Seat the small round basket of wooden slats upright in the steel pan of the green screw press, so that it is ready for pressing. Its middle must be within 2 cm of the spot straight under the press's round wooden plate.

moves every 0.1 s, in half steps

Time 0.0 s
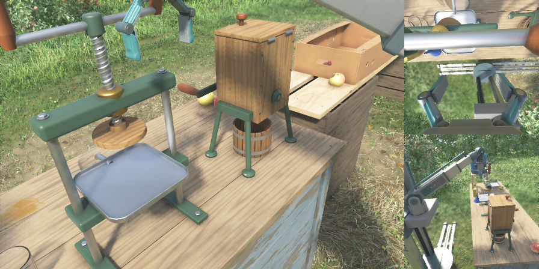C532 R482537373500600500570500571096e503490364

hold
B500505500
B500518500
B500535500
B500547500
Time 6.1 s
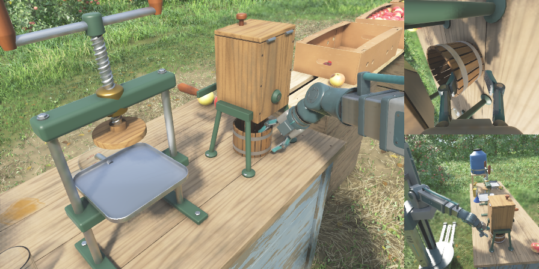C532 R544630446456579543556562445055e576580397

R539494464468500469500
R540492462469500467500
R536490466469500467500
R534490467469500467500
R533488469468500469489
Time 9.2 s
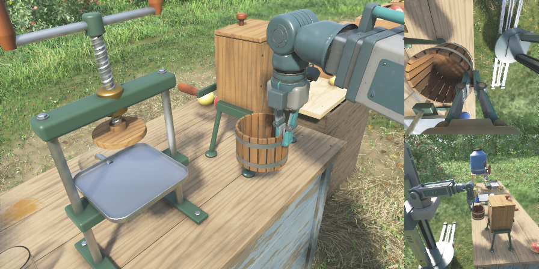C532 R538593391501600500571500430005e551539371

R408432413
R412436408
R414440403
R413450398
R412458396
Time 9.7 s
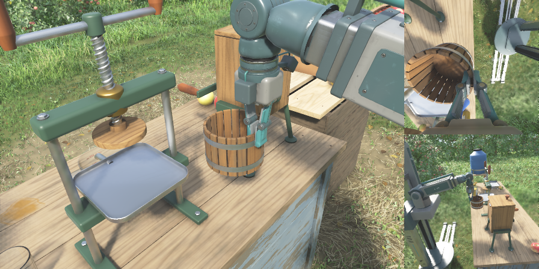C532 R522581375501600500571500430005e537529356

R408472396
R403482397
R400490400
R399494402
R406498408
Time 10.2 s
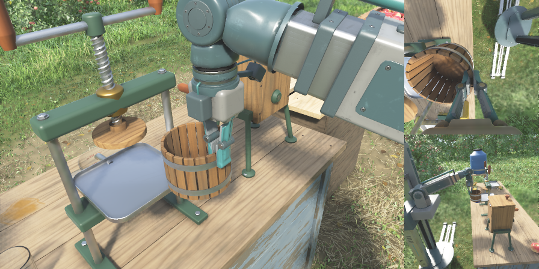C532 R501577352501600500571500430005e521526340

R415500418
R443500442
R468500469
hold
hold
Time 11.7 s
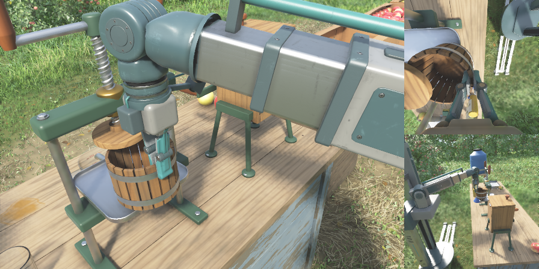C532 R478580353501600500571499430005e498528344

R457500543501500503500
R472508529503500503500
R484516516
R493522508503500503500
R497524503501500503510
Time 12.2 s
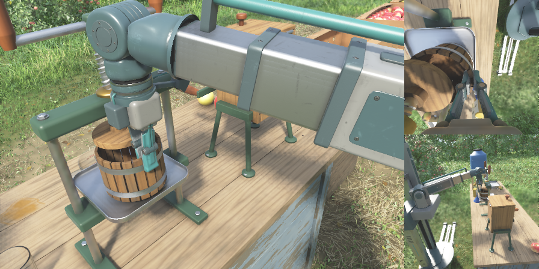C532 R470582360500600501571501430005e493529349

R499516502501500503509
R500508500
R500504500500500500500
hold
hold
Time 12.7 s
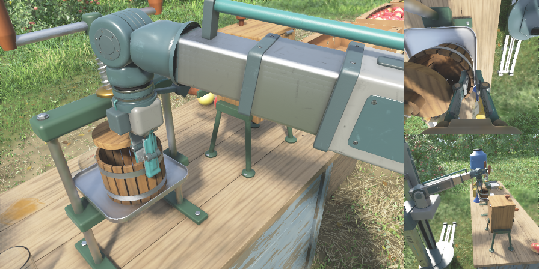C532 R470584360499600501571502430015e493531349

hold
R503480499499500497500
R504460495
R506450494
R510452489
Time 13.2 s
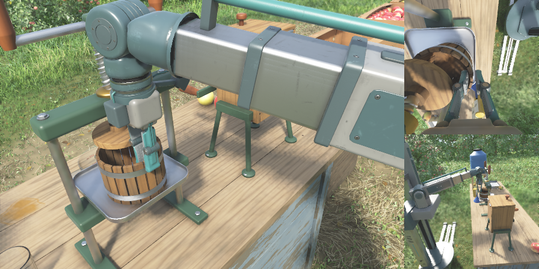C532 R471580360500600500571500430015e493527349

R522470478
R531488468
R533518469
R524540476
R507550492
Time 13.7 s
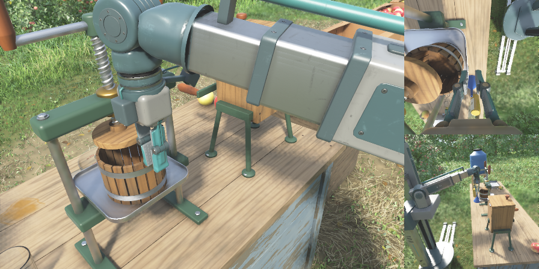C532 R475577355500600500571500430015e498527344

R494544506
R482530517
R475516525
R473506525
R476502524
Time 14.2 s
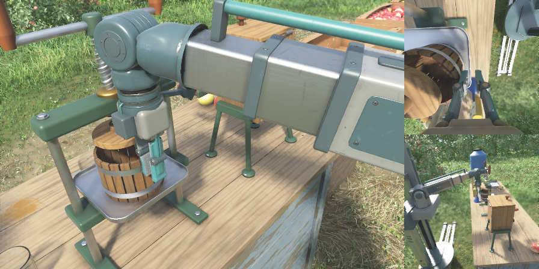C532 R473584358500600500571500430015e495531347

R484500516
hold
hold
hold
hold
R518496483
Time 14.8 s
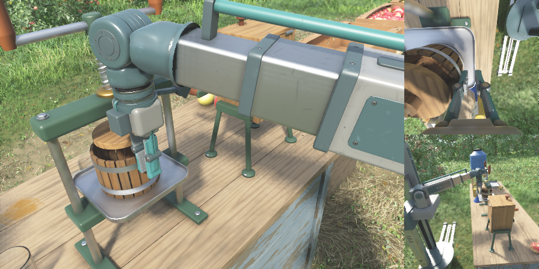C532 R471584360500600500571500430015e493531349

R536488466500500500540
R562472440500500500540
R575458424500500500540
R584448418498500499540
R580448421498500499540
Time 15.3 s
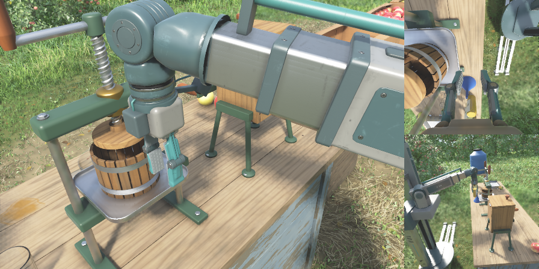C532 R480580351500600500571500430038e504527339

R558462445498500499540
R531480468500500500537
hold
hold
hold
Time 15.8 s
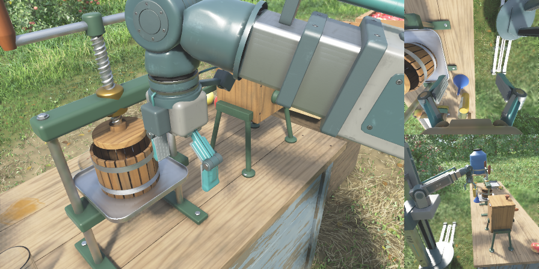C532 R489574342500600500571500430096e512524332

hold
hold
hold
hold
hold
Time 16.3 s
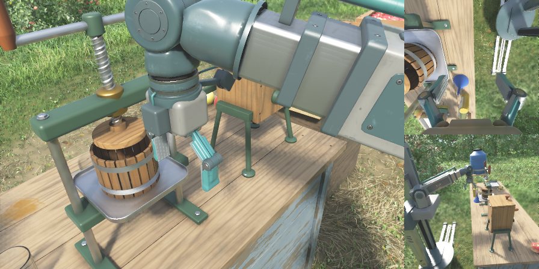C532 R489574342500600500571500430096e511524332

hold
hold
hold
hold
hold
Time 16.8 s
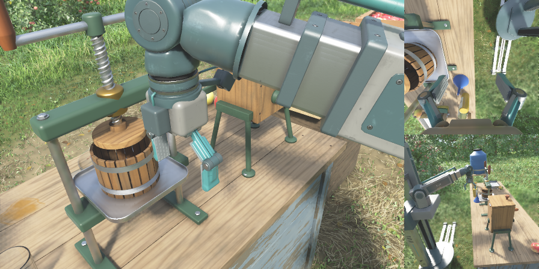C532 R489574342500600500571500430096e511524332

done
